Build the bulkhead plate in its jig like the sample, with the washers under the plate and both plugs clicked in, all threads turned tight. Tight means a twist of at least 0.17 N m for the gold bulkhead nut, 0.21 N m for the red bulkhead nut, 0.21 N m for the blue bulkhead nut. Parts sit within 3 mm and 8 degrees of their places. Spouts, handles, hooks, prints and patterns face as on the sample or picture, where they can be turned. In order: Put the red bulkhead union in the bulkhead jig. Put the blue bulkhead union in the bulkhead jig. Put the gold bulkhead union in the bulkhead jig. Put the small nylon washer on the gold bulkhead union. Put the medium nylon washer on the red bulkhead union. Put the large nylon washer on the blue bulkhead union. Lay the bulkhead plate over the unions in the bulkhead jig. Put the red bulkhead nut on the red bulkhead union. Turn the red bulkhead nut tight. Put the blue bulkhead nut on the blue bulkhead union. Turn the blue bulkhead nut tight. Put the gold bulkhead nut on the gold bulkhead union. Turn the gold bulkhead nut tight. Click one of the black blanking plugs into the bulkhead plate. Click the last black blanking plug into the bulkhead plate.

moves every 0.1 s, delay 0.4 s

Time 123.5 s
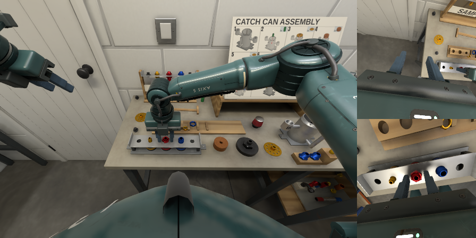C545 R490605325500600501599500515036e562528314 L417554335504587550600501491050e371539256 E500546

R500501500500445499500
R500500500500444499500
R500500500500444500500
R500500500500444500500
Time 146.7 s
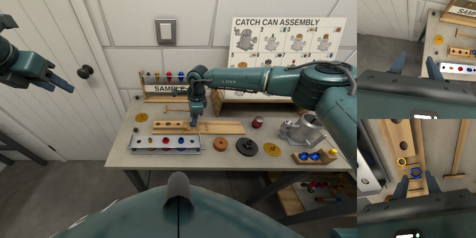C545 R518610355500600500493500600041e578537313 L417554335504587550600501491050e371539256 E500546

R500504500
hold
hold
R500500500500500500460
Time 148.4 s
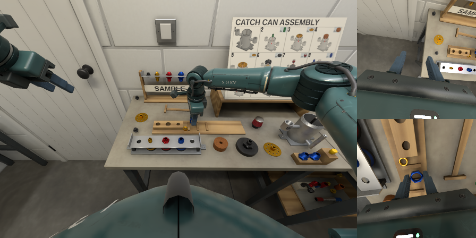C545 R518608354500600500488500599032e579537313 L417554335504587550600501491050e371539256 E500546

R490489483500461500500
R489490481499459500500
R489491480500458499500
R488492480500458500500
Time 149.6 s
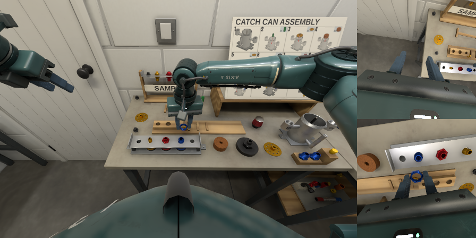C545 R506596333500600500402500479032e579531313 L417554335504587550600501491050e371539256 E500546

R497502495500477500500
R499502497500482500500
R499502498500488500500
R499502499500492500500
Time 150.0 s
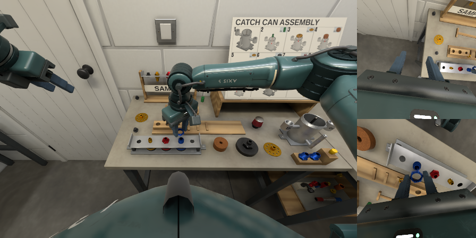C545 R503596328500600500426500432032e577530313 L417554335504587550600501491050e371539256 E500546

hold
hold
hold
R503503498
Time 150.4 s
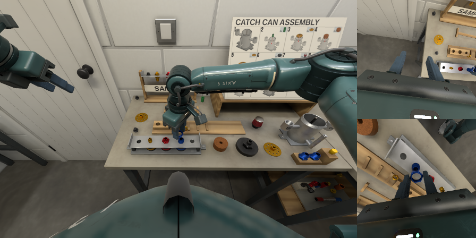C545 R503597326499600500445500417032e577531313 L417554335504587550600501491050e371539256 E500546

R506506497
R506508497499500500500
R504508498
R502508499
R501508500
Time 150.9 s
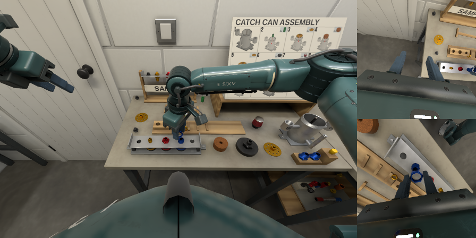C545 R503598326499600500447500415032e577532313 L417554335504587550600501491050e371539256 E500546

R500508500
R500507500
R500505500
R500503500
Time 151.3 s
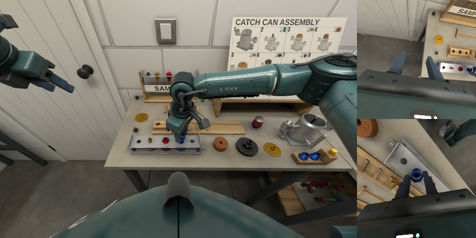C545 R505601325499600500447499415032e578534313 L417554335504587550600501491050e371539256 E500546

hold
hold
R500501500500511500500
R500501500500524499500
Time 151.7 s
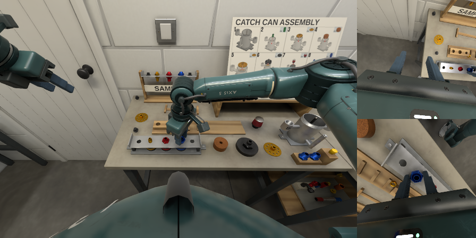C545 R505604325499600499447499415032e578535313 L417554335504587550600501491050e371539256 E500546

R500501500500539499500
R500501500500550500500
R500501500500555500500e500499500
R500501500500556500500
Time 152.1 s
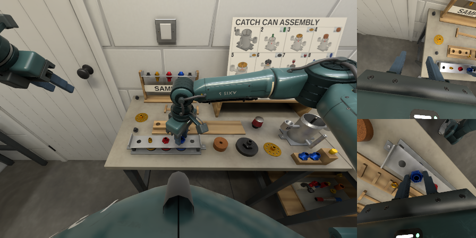C545 R505604325499600500437500422032e578535313 L417554335504587550600501491050e371539256 E500546

R500501500500556500500
R500501500500556500500
R500501500500556500500e499496500
R500501499500556500500
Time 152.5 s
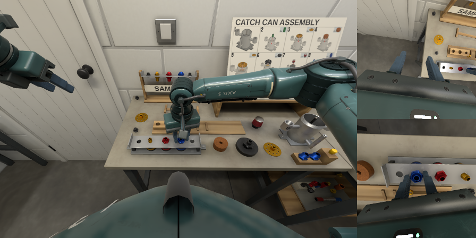C545 R505604325500600500401500484032e578535313 L417554335504587550600501491050e371539256 E500546

R500501499500556500500
R500501499499556500500
R500501499499556500500
R500501499500556500500
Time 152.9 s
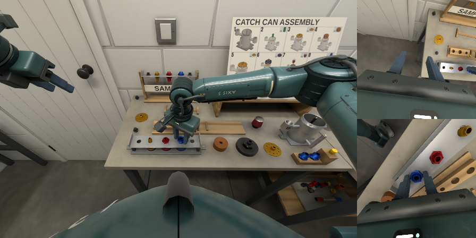C545 R505604325500600500422500562032e578534313 L417554335504587550600501491050e371539256 E500546

R500501499500557500500
R500501499500557500500
R500501499500556500500e500498500
R500501499500556500500
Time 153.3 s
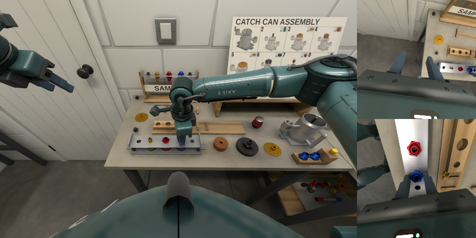C545 R505604325500600500494500600032e578534313 L417554335504587550600501491050e371539256 E500546

R500501499500556500500
R500501499500555500500
R500501499500556500500e499497500
R500501499500556501500
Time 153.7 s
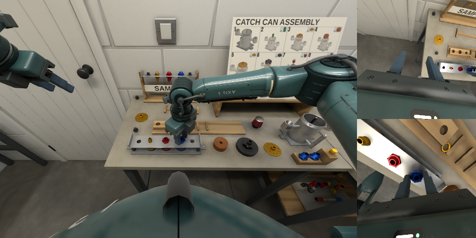C545 R505604325500600500571500571032e577534313 L417554335504587550600501491050e371539256 E500546

R500501499500556500500
R500501500499555500500
R500501500499556500500
R500501500500555500500
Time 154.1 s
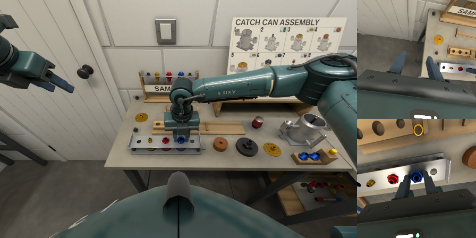C545 R505604325500600500600500495032e577534313 L417554335504587550600501491050e371539256 E500546

R500501500500545500500
R500501500500532500500e499497500
R500501500500517500500
hold
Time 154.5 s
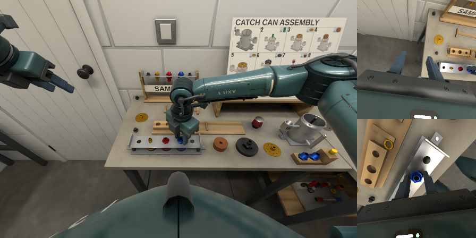C545 R505605325500600500565500424032e577533313 L417554335504587550600501491050e371539256 E500546

hold
R500501500500499500510
R500501500500499500509
hold
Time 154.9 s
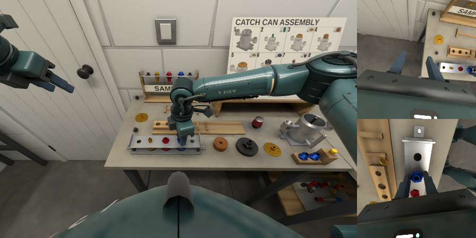C545 R505604325500600500529500404032e577533313 L417554335504587550600501491050e371539256 E500546

hold
R499500500500498500500
R499500500500485500500
R500500500500470500500
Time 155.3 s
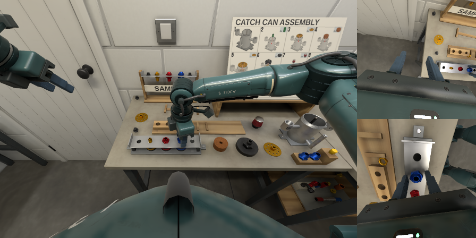C545 R505605325500600500530500405041e577533313 L417554335504587550600501491050e371539256 E500546

R500499500500458500500
R500499500500449500500
R500500500500444500500
R500501500500444500500
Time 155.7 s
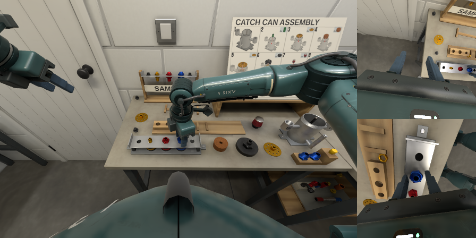C545 R505605325500600500544500410041e577533313 L417554335504587550600501491050e371539256 E500546

R500501500500444500500
R501500500500445500500e499497500
R501500500500444500500
R500500500500444500500
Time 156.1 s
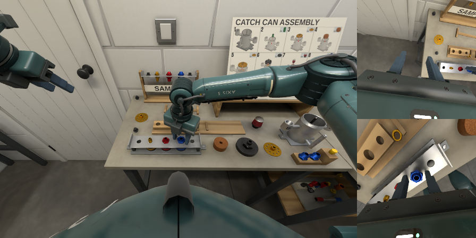C545 R505605325500600499594500466041e577534313 L417554335504587550600501491050e371539256 E500546

R500500500500444500500
R500500500500445501500
R500500500500444501500
R500500500500444500500
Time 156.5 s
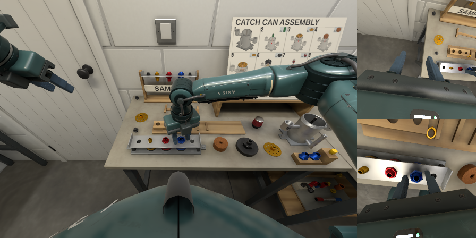C545 R505605325500600500588500547041e577533313 L417554335504587550600501491050e371539256 E500546

R500500500500444500500
R500500500500444500500
R500500500500444500500
R500500500500445500500e499496500
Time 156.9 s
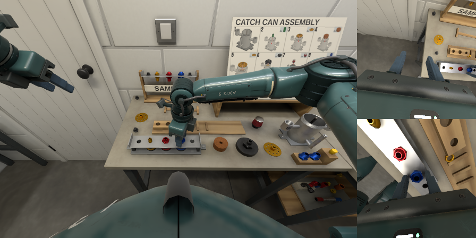C545 R505605325500600500525500597041e578534313 L417554335504587550600501491050e371539256 E500546

R500500500500444500500
R500500501500443500500
R500500500500444500500
R500500500500446500500
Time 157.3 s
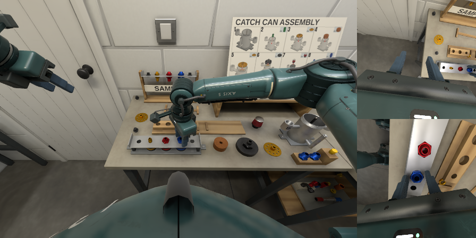C545 R505605325500600500445500584041e578535313 L417554335504587550600501491050e371539256 E500546

R500500500500453500500
R500500500500462500500
R500500500500478500500
hold
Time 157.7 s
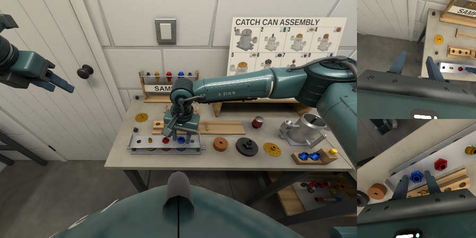C545 R505605325500600500401500516041e578535313 L417554335504587550600501491050e371539256 E500546

hold
hold
R500500500500500500460
hold
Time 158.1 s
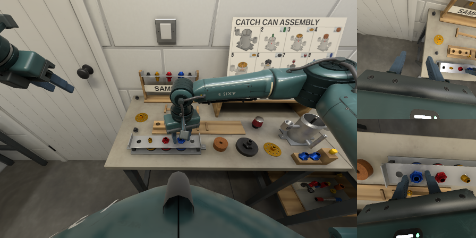C545 R505605325500600500405500470041e578535313 L417554335504587550600501491050e371539256 E500546

hold
hold
hold
hold
R500500500500508500500
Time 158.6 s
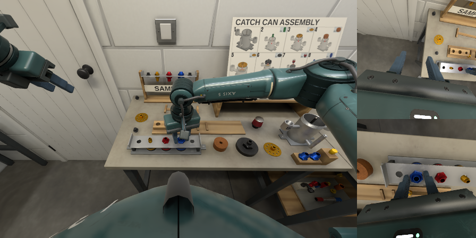C545 R505605325500600500405500470030e578535313 L417554335504587550600501491050e371539256 E500546

R500500500500522500500
R500500500500537500500
R500500500500549500500
R500500500500554500500e499496500
R500500500500556500500
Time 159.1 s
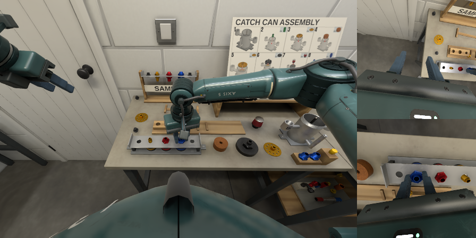C545 R505605325500600500403500474028e578535313 L417554335504587550600501491050e371539256 E500546

R501500500500556500500
R501500500500557500500
R501500500500556500500
R501500500500556499500
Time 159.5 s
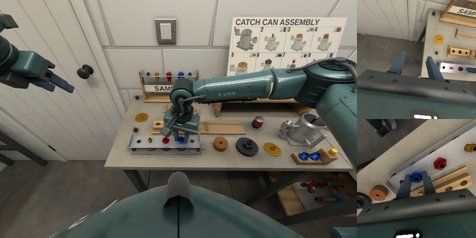C545 R505605325500600500408500539028e578535313 L417554335504587550600501491050e371539256 E500546

R501500500499556499500
R501500500500556500500e500498500
R501500499500556500500
R501500499500557500500
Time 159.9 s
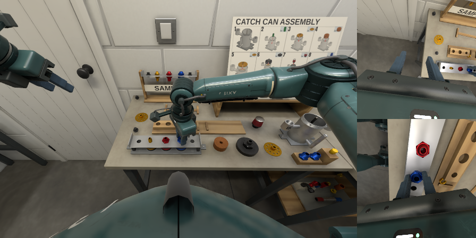C545 R505605325499600500467500594028e578535313 L417554335504587550600501491050e371539256 E500546

R501500499499556499500
R501500499499556499500e499496500
R500500499500555500500
R500500499500556500500
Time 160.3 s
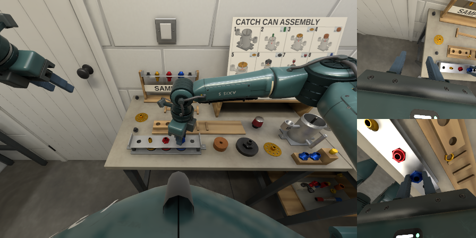C545 R505605325499600500548500588028e578534313 L417554335504587550600501491050e371539256 E500546

R500500499499556500500
R500500499499556500500
R500500499500556500500
R500500499500555500500
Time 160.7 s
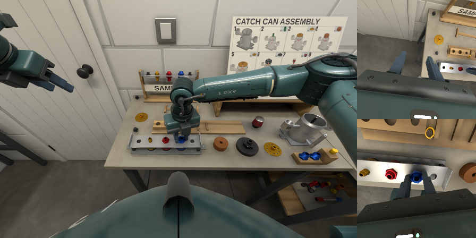C545 R505604325500600500597500523028e578533313 L417554335504587550600501491050e371539256 E500546

R500500499500552500500
R500500499499543500500e499496500
R500500499499530500500
R500500499500514500500
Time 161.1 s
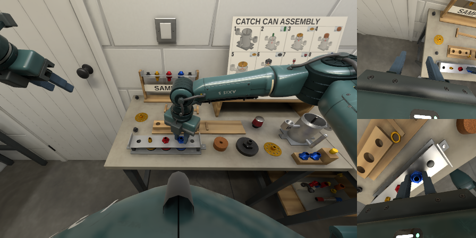C545 R505605325500600500582500443028e578533313 L417554335504587550600501491050e371539256 E500546

hold
hold
R500500500499500500513
hold
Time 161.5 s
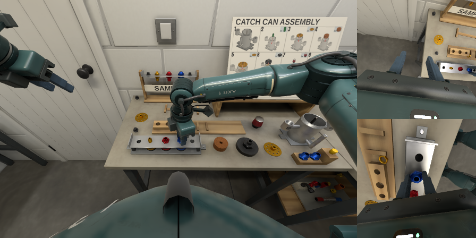C545 R505605325500600500533500405028e577533313 L417554335504587550600501491050e371539256 E500546

R500500499500499500500
hold
R500500501500497500500
R500500501500482500500
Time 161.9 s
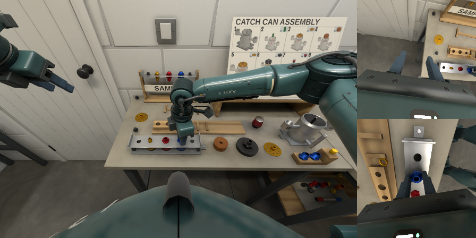C545 R505605325500600500529500404028e577532313 L417554335504587550600501491050e371539256 E500546

R500500500500465500500
R500500500500454500500
R500500500500448500500
R500500500500445500500
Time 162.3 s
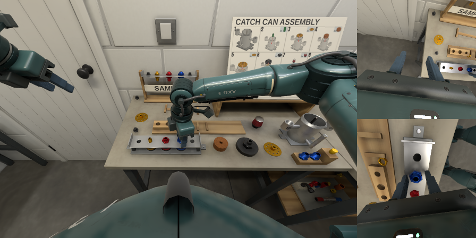C545 R505605325500600500531500405041e577533313 L417554335504587550600501491050e371539256 E500546

R500500500500444500500
R500500500500444500500
R500500500500445500500
R500500500500444500500e500499500
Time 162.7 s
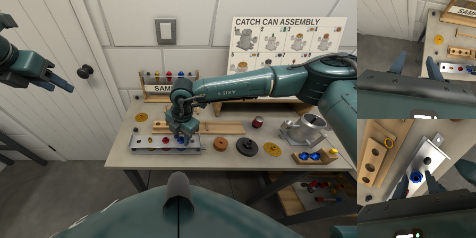C545 R505605325500600500582500442041e577533313 L417554335504587550600501491050e371539256 E500546

R500500500500444500500
R500500500500445500500
R500500500500444500500
R500500500500444500500
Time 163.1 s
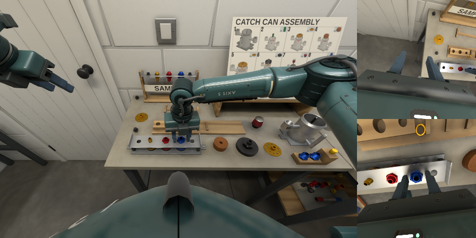C545 R505605325500600500598500522041e578534313 L417554335504587550600501491050e371539256 E500546

R500500500500444500500
R500500500499444500500
R500500500499444500500e499497500
R500500500500444500500
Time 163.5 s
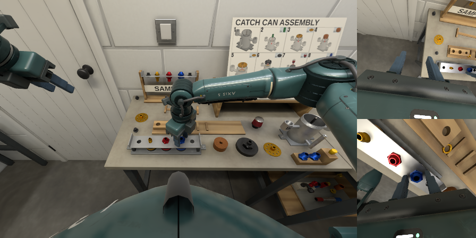C545 R505605325500600500550500587041e578535313 L417554335504587550600501491050e371539256 E500546

R500499501500444500500
R500500500500444500500
R500500500500444500500
R500500500500444500500
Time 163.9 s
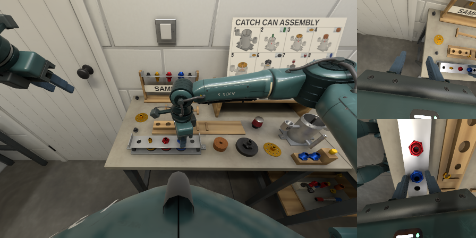C545 R505605325500600499469501595041e578535313 L417554335504587550600501491050e371539256 E500546

R500500500500445500500
R500500500500445500500
R500500500499445500500
R501500500499449500500
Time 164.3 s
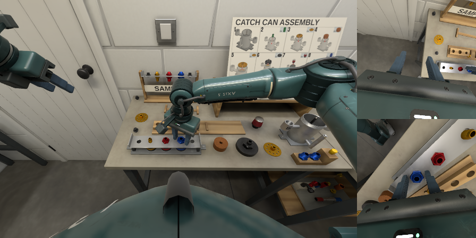C545 R505605325500600500408500540041e578535313 L417554335504587550600501491050e371539256 E500546

R500500500500457500500
R500500500500474500500
hold
R500500500500499500500
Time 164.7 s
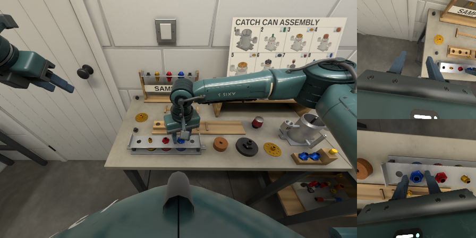C545 R505605325500600500408500460041e578536313 L417554335504587550600501491050e371539256 E500546

hold
R500500500500500500460
hold
hold
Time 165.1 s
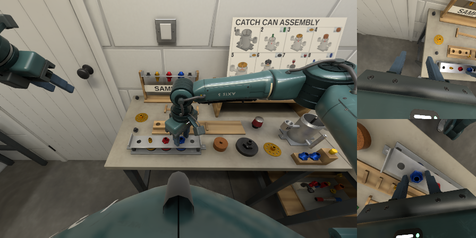C545 R505605325500600499432500427041e578536313 L417554335504587550600501491050e371539256 E500546

hold
R500500500500503500500
R500501500500518500500e499496500
R500501500500535500500
R500501500500547500500
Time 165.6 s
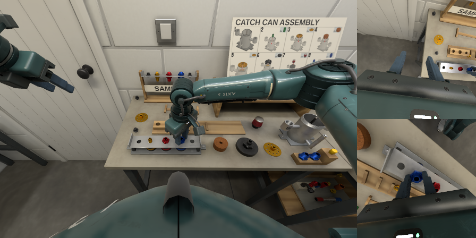C545 R505605325500600499432500426028e578536313 L417554335504587550600501491050e371539256 E500546

R500501500500553500500
R501501500500555500500
R501501500500556500500
R501501500500556500500
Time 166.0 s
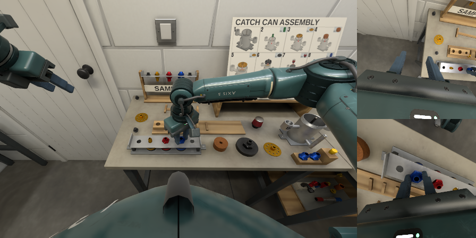C545 R505605325500600499416500447028e578535313 L417554335504587550600501491050e371539256 E500546

R501501500500556499500
R501501500500556499500e500498500
R501501500500556500500
R501501500500556500500
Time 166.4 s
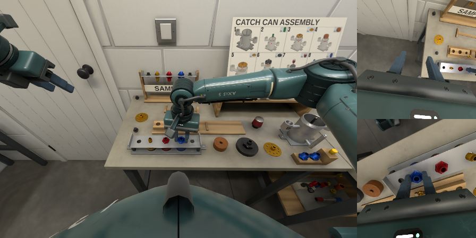C545 R505605325499600500403500525028e578535313 L417554335504587550600501491050e371539256 E500546

R501501500500556499500e500498500
R501501500500557499500
R501501500500556500500
R501501500500556500500
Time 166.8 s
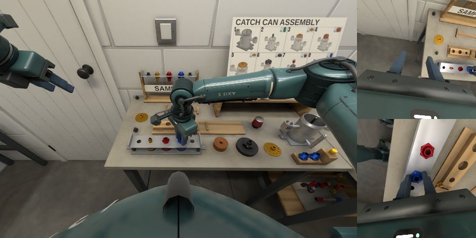C545 R505605325499600500453500589028e578535313 L417554335504587550600501491050e371539256 E500546

R501501499499556499500e500498500
R501501499499556499500
R501501499500556500500
R501501499500556500500
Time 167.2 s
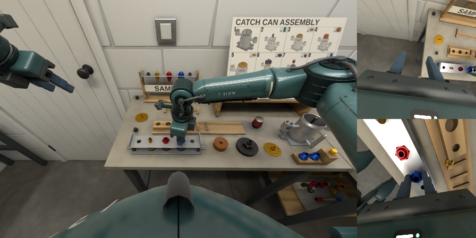C545 R505605325499600500534500594028e578535313 L417554335504587550600501491050e371539256 E500546

R501501499499556500500
R501501499499556499500e499496500
R501501499499556499500
R500501499500556500500
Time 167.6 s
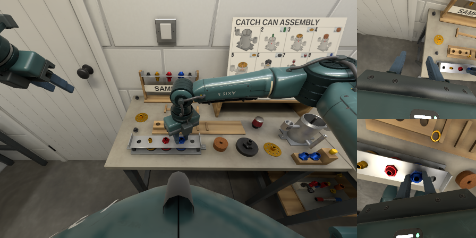C545 R505605325500600500593500538028e578535313 L417554335504587550600501491050e371539256 E500546

R500501499500555500500
R500501499499551500500
R500501499499543500500
R500500499500525500500
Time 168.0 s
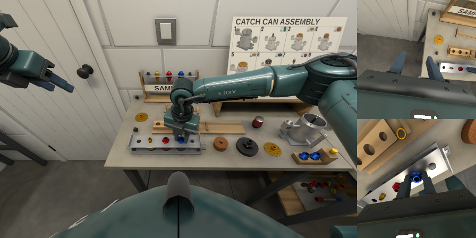C545 R505605325500600500590500457028e578533313 L417554335504587550600501491050e371539256 E500546

R500500499500509500500
hold
hold
R500500500500500500513
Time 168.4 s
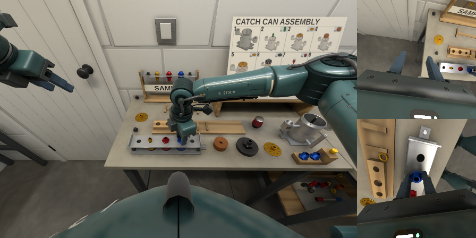C545 R505605325500600500537500407028e578533313 L417554335504587550600501491050e371539256 E500546

hold
hold
R500500500
R500500500500497500500
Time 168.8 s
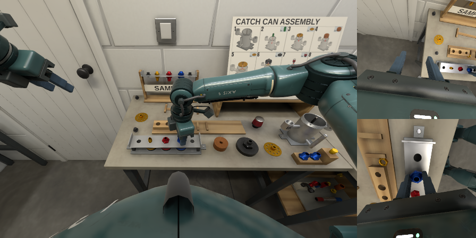C545 R505605325500600500529500404028e578533313 L417554335504587550600501491050e371539256 E500546

R500500500500482500500
R500500500500465500500
R500500500500453500500
R500500500500447500500
